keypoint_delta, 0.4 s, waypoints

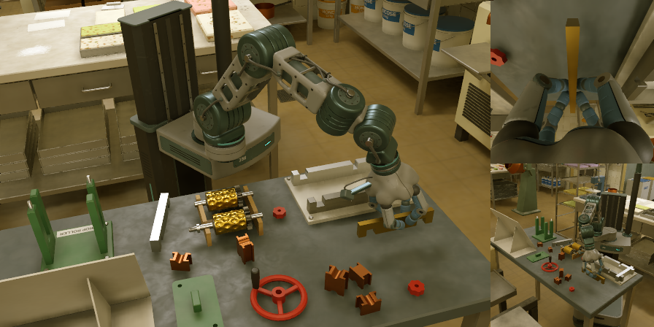R 313 747 864, 33 94 7, 50 -24 83, 15, tips 0 -16 156, 18 0 156, 0 18 156, -16 0 156. Base. Camera 817, -3 56 83, 100 5 0

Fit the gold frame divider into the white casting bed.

R500495500506497513492504488t500523486i465500475m500466476r535500475 B500500500
